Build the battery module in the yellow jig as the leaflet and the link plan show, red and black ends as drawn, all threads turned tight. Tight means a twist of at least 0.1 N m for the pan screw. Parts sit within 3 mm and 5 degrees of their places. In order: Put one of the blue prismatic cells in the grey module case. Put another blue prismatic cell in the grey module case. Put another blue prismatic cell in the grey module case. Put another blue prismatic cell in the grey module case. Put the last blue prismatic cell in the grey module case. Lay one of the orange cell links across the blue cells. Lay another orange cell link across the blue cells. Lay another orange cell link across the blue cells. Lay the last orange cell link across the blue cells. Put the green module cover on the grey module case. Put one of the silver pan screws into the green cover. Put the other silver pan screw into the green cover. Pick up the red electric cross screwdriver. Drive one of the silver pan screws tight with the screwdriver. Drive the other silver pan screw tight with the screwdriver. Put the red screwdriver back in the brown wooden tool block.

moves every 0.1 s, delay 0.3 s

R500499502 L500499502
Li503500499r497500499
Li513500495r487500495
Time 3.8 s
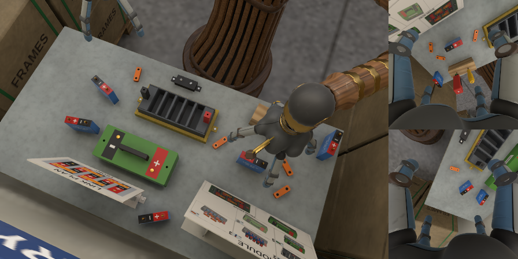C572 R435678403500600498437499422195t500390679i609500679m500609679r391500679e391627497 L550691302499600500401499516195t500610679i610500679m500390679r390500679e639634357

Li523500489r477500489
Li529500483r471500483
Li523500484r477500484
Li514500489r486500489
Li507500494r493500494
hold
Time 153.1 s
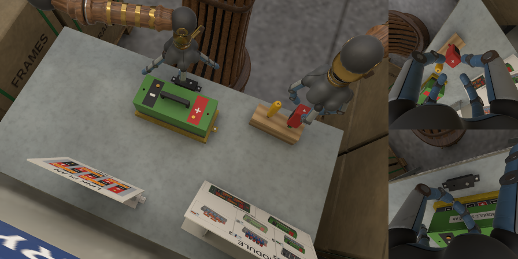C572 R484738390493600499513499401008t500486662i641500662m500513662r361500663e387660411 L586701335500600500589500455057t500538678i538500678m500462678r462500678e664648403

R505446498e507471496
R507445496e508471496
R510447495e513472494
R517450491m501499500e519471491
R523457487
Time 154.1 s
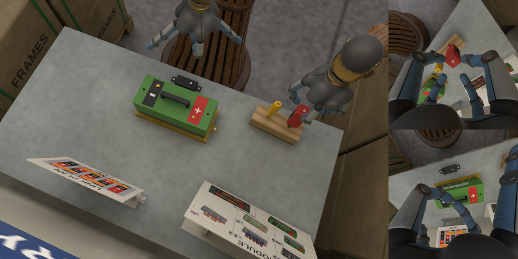C572 R499692381493600499513500401008t500486662i641500662m501513663r360500663e401633404 L586701335500600500589500455057t500538678i538500678m500462678r462500678e664648403

R507538464e515523491
R504538462e515522492
R501537461e512522494
R500536461e514521494
R498534463e513520495
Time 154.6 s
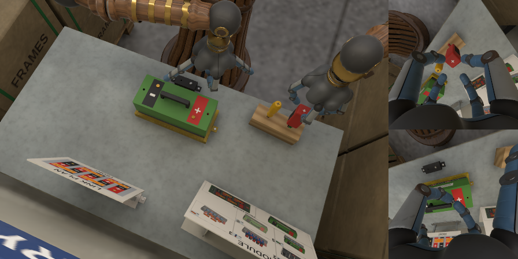C572 R509713360492600500513501401008t500486662i641500662m500513662r360500663e417645395 L586701335500600500589500455057t500538678i538500678m500462678r462500678e664648403

R497526471e511517496
R497517481e507511498
R498509491
hold
R499500501
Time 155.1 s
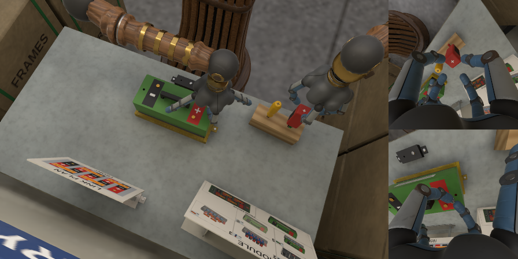C572 R509728342493600500513501401008t500486662i641500662m500513662r360500663e423653393 L586701335500600500589500455057t500538678i538500678m500462678r462500678e664648403

hold
R499501501
R499504502
R500508503499500499500
R500508502
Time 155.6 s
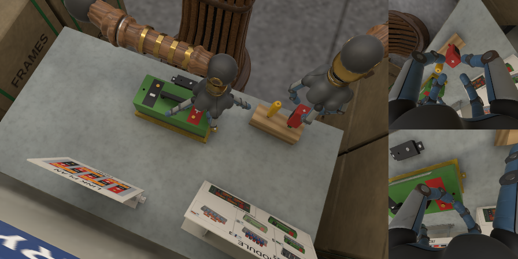C572 R509729341493600499513500401008t500486662i641500662m500513662r360500663e423654393 L586701335500600500589500455057t500538678i538500678m500462678r462500678e664648403

R499506501
R499503501500500500500
hold
hold
Rm499499499
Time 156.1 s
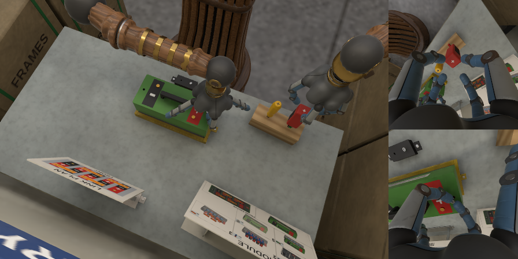C572 R509733342493600499513500401008t500486662i641500662m500513662r360500663e422657393 L586701335500600500589500455057t500538678i538500678m500462678r462500678e664648403

hold
R500499502
R500500502m500499500
R500501502
R500501501
R500501501
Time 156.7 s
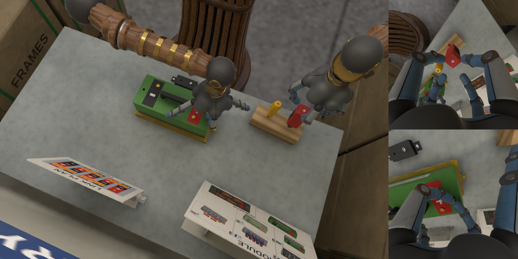C572 R509733342493600499513500401008t500486662i641500662m500513662r360500663e422657393 L586701335500600500589500455057t500538678i538500678m500462678r462500678e664648403

R500502502
hold
R499501501i501500499r498500498
Rm500499499r499500499
Rt500499500i501500500m499500500r499500500
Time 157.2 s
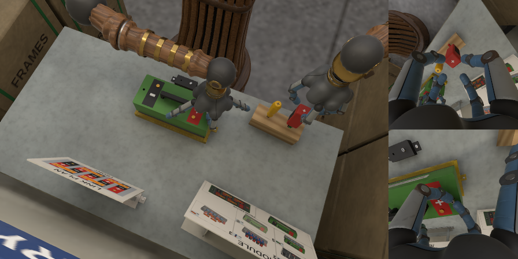C572 R509735342493600499513500401008t500486662i641500662m500513663r360500663e422657393 L586701335500600500589500455057t500538678i538500678m500462678r462500678e664648403

Rt500498500i501500499m500501500
Rt500497500m500502500
Rt500497500m500503499r499500500
Rm499503499r502500502
Ri501500499m500503500r499500500
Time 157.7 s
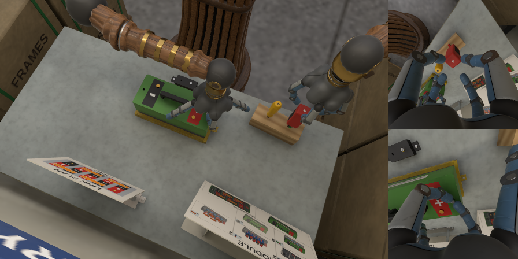C572 R509735342493600499513500401010t500485662i640500662m500515663r361500664e422658393 L586701335500600500589500455057t500538678i538500678m500462678r462500678e664648403

Rt500499500i503500498r497500497
Ri504500497r494500495
Ri504500497
hold
Ri501500499r496500496
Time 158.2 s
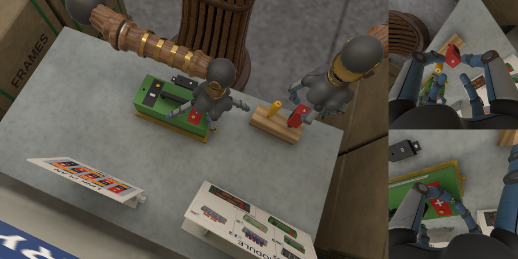C572 R509735342493600499513500401017t500482662i643500661m500518663r361500663e422658393 L586701335500600500589500455057t500538678i538500678m500462678r462500678e664648403

R500498502t500499500m500501500r498500498
R500490502r498500498
R500479503r496500496e502487499
R501467508r496500496e500481500
R504461515500501500500e501479500
R508472530
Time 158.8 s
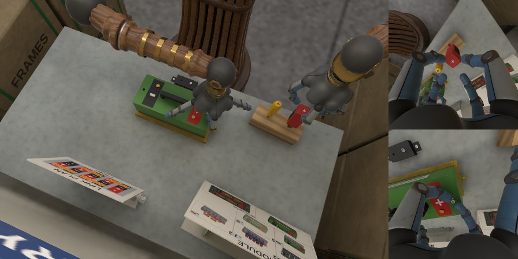C572 R509734342493600499513500401018t500481662i646500658m500519663r357500660e422657393 L586701335500600500589500455057t500538678i538500678m500462678r462500678e664648403

R510488544500501500500r496500496
R505498551e491499503
R498503552501502500500
R486504550
R475506545501501500500
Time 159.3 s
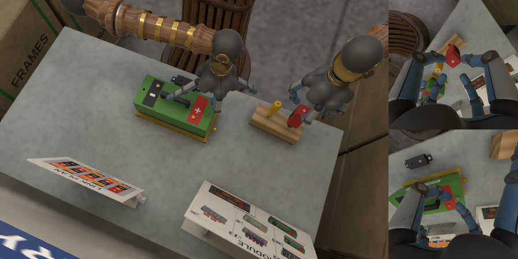C572 R513719354494600498511499401019t500481662i646500658m500519663r357500660e420649394 L586701335500600500589500455057t500538678i538500678m500462678r462500678e664648403

R467511537501502500500e466506515
R465520530e467510516
R472533522502501500500e476518512
R482544514
R490548508501502501500
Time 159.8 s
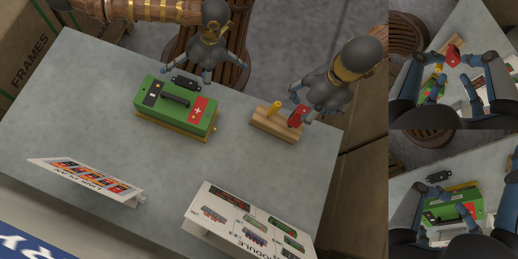C572 R501724380494600497508498400019t500481662i646500658m500519663r357500660e401651402 L586701335500600500589500455057t500538678i538500678m500462678r462500678e664648403

R494545504e500526502
R497536503e499519502
R499524503e501514501
R499512502e502508500
hold
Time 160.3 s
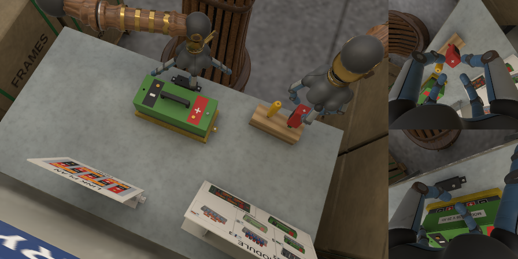C572 R494746385493600500506500400019t500481662i646500658m500519663r357500660e397663404 L586701335500600500589500455057t500538678i538500678m500462678r462500678e664648403

hold
hold
R500506501
R500513501
R500516501
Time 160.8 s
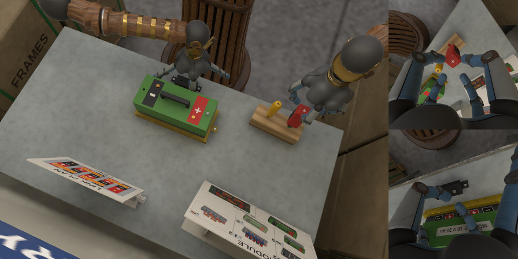C572 R493752386493600499506500400019t500481662i646500658m500519663r357500660e397666405 L586701335500600500589500455057t500538678i538500678m500462678r462500678e664648403

R500516501
R500513501
R500509502
R499507501e500502500
R499505501
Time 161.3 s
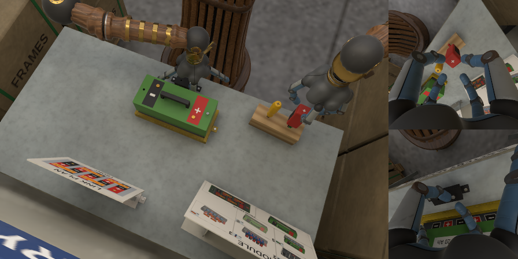C572 R494760386493600500506500400019t500481662i646500658m500519663r357500660e398671405 L586701335500600500589500455057t500538678i538500678m500462678r462500678e664648403

hold
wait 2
R499500501
R499501501t500502500m500497500r497500497
R499501502t500504500m500495500
R499501502
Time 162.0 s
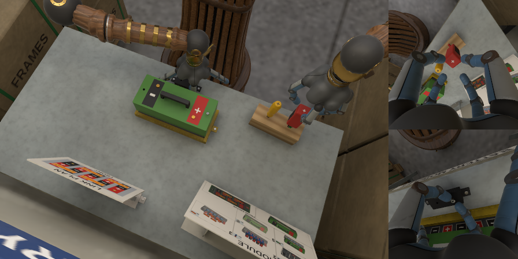C572 R494763386493600499506500400019t500481662i646500658m500519663r357500660e398673405 L586701335500600500589500455057t500538678i538500678m500462678r462500678e664648403

Rt500504500m500495500
R500500501t500504501m500496501
Rt500504501m500496501
Rt500499500i499500501m500500499r497500498
Ri497500502r499500499
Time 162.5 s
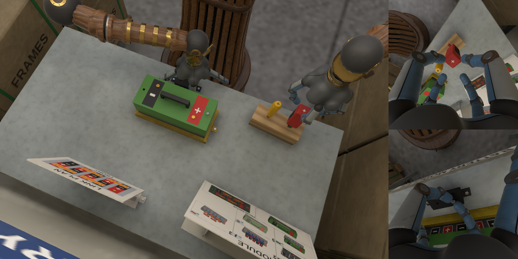C572 R494764386493600499506500400008t500485662i646500658m500513662r358500661e398673405 L586701335500600500589500455057t500538678i538500678m500462678r462500678e664648403

Rt500499499
Ri497500502r502500501
Ri497500503r503500503
Rr503500503
R500499501
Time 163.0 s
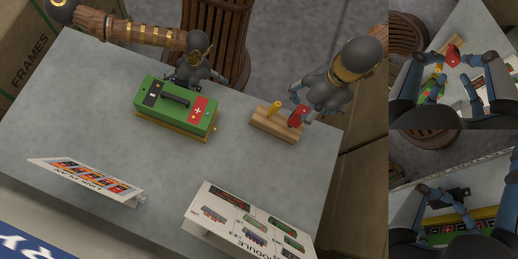C572 R494764386493600499506500400008t500486662i643500660m500513662r357500660e398673405 L586701335500600500589500455057t500538678i538500678m500462678r462500678e664648403

Ri499500501r501500500
R499499501i501500499r499500499
hold
hold
hold
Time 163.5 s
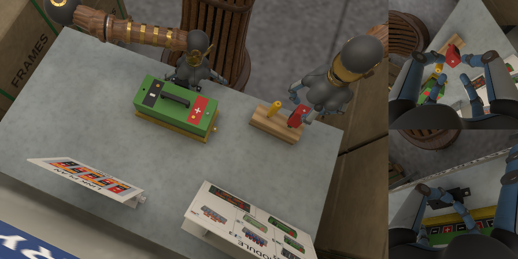C572 R494763386493600499506500400008t500486662i640500663m500513662r360500663e398673405 L586701335500600500589500455057t500538678i538500678m500462678r462500678e664648403

R500496502
R500493502
R500490501m501499500
R499486501
R499477501e497487499
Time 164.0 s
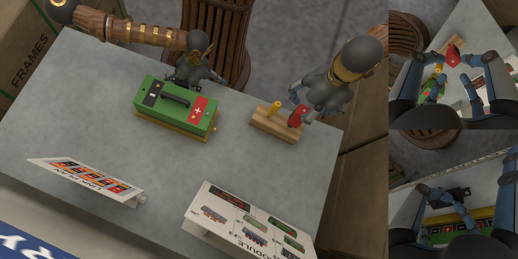C572 R494763386493600499506500400008t500485662i639500664m500513662r361500664e398673405 L586701335500600500589500455057t500538678i538500678m500462678r462500678e664648403

R500467502m500499500e498481498
R500458501500500500500e498476498
R499453500e497475499
R492453498500497500500e492474503
R483456495500493500500e487473507
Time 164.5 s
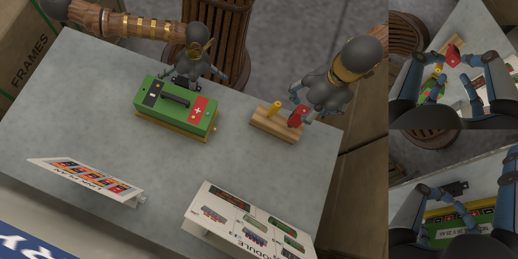C572 R493752386493600499506499400008t500485662i638500664m501513662r361500664e397667405 L586701335500600500589500455057t500538678i538500678m500462678r462500678e664648403

R471465489501489500500t500501499
R463475485501486500500
R457483482500486500500m499499499
R455490481500486501500e474492522
R454494481500485501500e475494523
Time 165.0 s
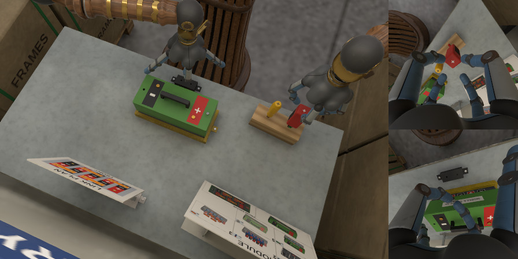C572 R487728383494600498516499401008t500485662i638500664m501513663r361500664e390652408 L586701335500600500589500455057t500538678i538500678m500462678r462500678e664648403

R455497481500485501500e477498522
R457503482500487500500e481503520
R462510484499488500500e482506519
R474515490499492501500 L499500502500501500500
R487514496499497501500m501499500
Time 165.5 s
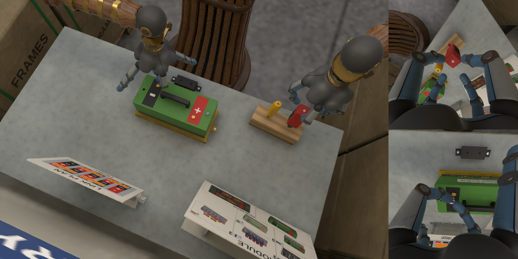C572 R460723370495600497546500411008t500486662i638500664m500513662r361500664e371649424 L586701335500600500589500455057t500538678i538500678m500462678r462500678e664648403

R496510500 L501500501
R499502501
Rm500499499
hold
R499500501
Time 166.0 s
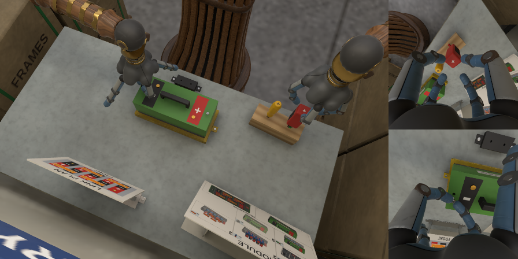C572 R450730366495600496555500416008t500486662i638500664m500513663r361500664e368653428 L586701335500600500589500454057t500538678i538500678m500462678r462500678e664649403

R500504501
R500508500500499500500
R500509500
R500507502
hold
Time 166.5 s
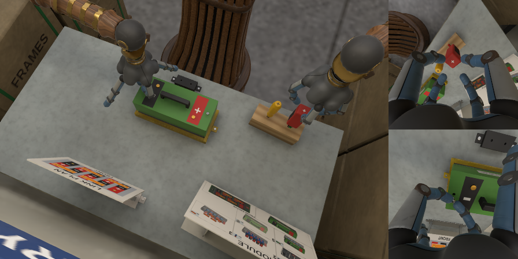C572 R450731365495600496555499416008t500486662i638500664m500513662r361500664e368654427 L586701335500600500589500454057t500538678i538500678m500462678r462500678e664648403

hold
hold
Rt500500501 L499499502
R500500502
R500501502
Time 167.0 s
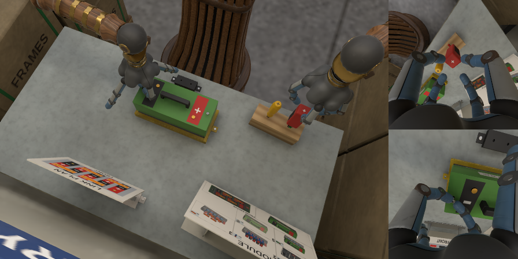C572 R450733365494600496555500417008t500486662i638500664m500513662r361500664e368655427 L586701335500600500589500454057t500538678i538500678m500462678r462500678e664648403

R499501502t500501499
R499501501
R500502501
R500502501
R499501502
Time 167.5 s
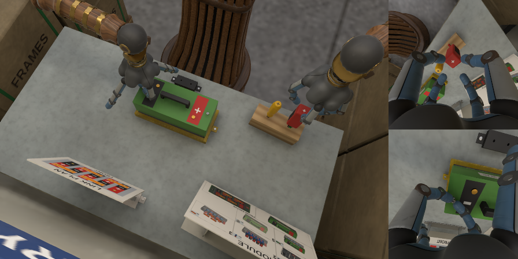C572 R450734366494600496555500417008t500485663i638500664m500513662r361500664e368656427 L586701335500600500589500454057t500538678i538500678m500462678r462500678e664648403

R499501502
R500501501i505500496r496500496
Rt500499500m500501500r495500496
Rt500497500i505500496m500504500
Rt500496501i505500496m500506501r497500497
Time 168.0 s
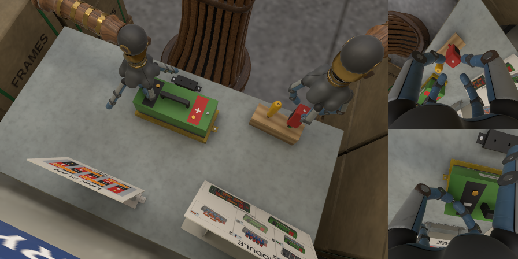C572 R450735366495600496555500417008t500485662i638500664m500513662r361500664e368656427 L586701335500600500589500454057t500538678i538500678m500462678r462500678e664648403

Rr495500496
Rt500498500r495500496
Ri502500498r495500496
Rr496500496
hold
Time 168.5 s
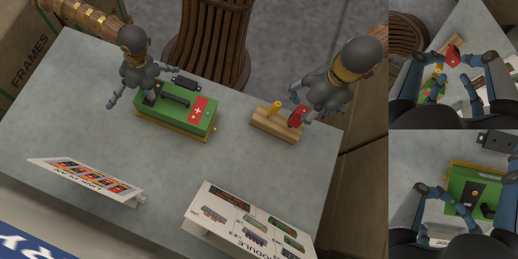C572 R451735366495600496555500417016t500482663i644500659m500518663r359500662e368657427 L586701335500600500589500454057t500538678i538500678m500462678r462500678e664648403

Ri503500497r498500498
Rr496500496
L500500501
L500508502
L499517502
L499527502
